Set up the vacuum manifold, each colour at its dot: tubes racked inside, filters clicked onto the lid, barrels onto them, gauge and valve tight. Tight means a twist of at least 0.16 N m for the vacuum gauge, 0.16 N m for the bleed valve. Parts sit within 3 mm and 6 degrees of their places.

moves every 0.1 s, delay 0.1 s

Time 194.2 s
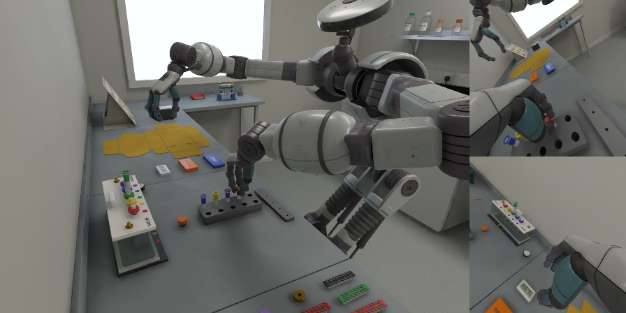C523 R432573522500600500429499430052t521522653i533594654m509595654e503540640 L505616454497600504550505413008t522457653i534428655m509429654e601537357

Lt500496499i499501499m500501499
Lt500491497i499503498m499502498
Lt501488496i499505498m499504497
L500498500
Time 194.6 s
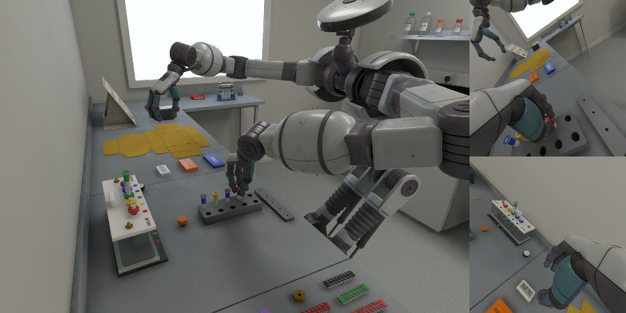C523 R432573522500600500429499430052t521522653i533594654m509595654e503540640 L505616454497600504550505413006t522456653i534429654m509430654e601537357

L500494500m500505498
L500487500t501492498i498506498
L500479500e504492499
L500478500
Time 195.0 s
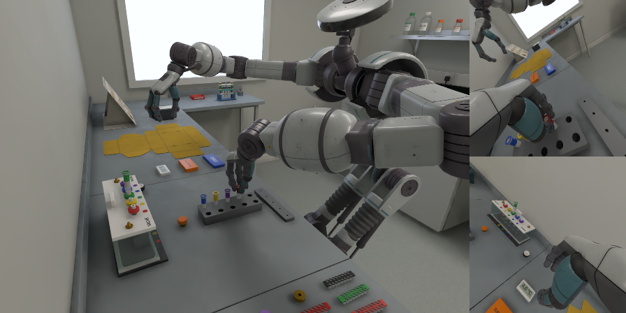C523 R431573522500600500429499430052t521522653i533594654m509595654e503540640 L505614454497600504550505413003t522454652i534430654m509431653e602536357

L500482500
L500489500
hold
hold
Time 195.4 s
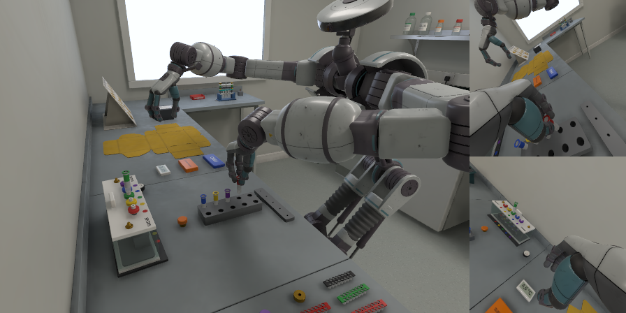C523 R432573522500600500429499430052t521522653i533594654m509595654e503540640 L505606453497600504550505413004t522455652i533430654m509432653e603534357

hold
L496485497
L489471493
L478471484499498500500
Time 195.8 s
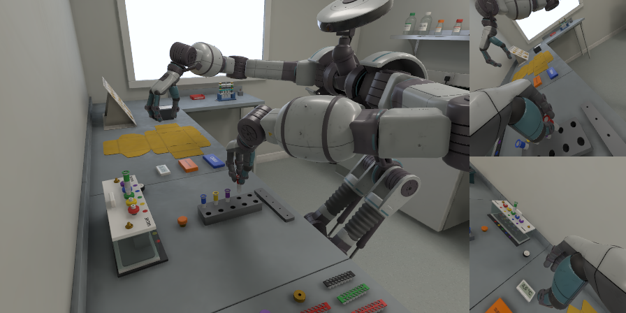C523 R431573522500600500429499430052t521522653i533594654m509595654e503540640 L505604453497600504550505413004t522455652i533430654m509432653e603534357

L469481477499496499500e489491502
L461486471499495499500e484491505
L457487467498495499500e481491505
L456488467498495499500e478493506
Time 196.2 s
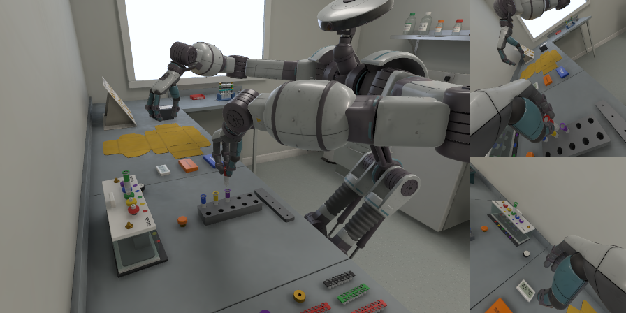C523 R432572522499600500429499430052t521522653i533594654m509595654e503540640 L493594444498600503554504416004t521455652i533430654m509432653e599530358

L456486467498496500500e479493506
L456487467498495500500e478492507
L457487466498495500500e477492508
L456486467498495500500e475493509
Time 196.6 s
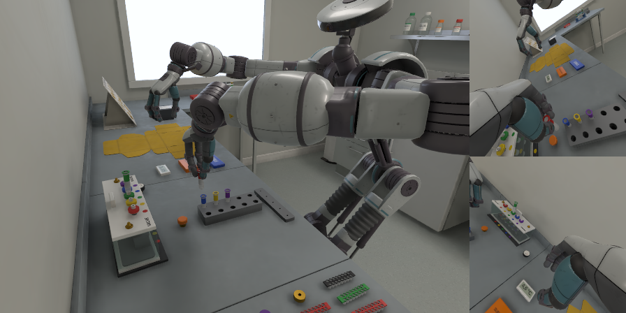C523 R432573522499600500429499430052t521522653i533594654m509595654e503540640 L475589430499600501559501419004t522455652i533430654m509432653e590527361

L456487467498495500500e472493511
L456487467498495500500e471494512
L457488467498495500500e469493514
L457487467497495500500
